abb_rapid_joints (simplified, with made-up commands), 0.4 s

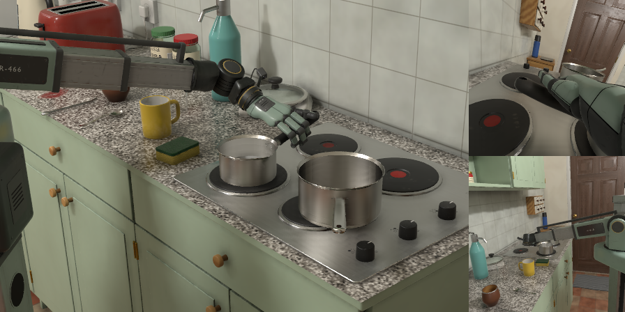R joints 59 77 134 141 -62 -60 115, 318 -736 935, 2 -50 -87, -77 -56 31, 0, tips 64 96 80, 23 80 105, 4 85 111, -13 79 106. Torso joints 715. Camera -1401 -820 1672, 90 12 -41, 12 -99 -4
MoveAbsJ [58.9,76.8,133.9,140.7,-62.1,-59.6,114.9], v10, fine, tool0;
g_MoveTo 0.0;
Set_thumb [64.4,95.9,79.9];
Set_index [23.4,80.3,104.7];
Set_middle [4.5,84.5,111.5];
Set_ring [-13.4,78.8,105.5];
Set_torso [715.0];

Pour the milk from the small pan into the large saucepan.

MoveAbsJ [58.1,76.5,134.4,141.2,-62.2,-60.2,115.6], v30, fine, tool0;
g_MoveTo 0.3;
Set_thumb [64.4,95.5,79.8];
Set_index [23.4,80.1,104.7];
Set_middle [4.5,84.3,111.4];
Set_ring [-13.4,78.7,105.5];
